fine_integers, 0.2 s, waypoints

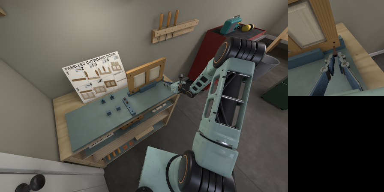R 653 134 894, 62 61 -50, 70 -72 -1, 13. Base. Camera -7 154 1524, 60 16 -79, 26 -97 0
65347,13372,89443,-22599,-9069,-12902,1281,0,0,0

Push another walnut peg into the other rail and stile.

66451,13369,89441,-21722,-9713,-13290,0,-42,36,0
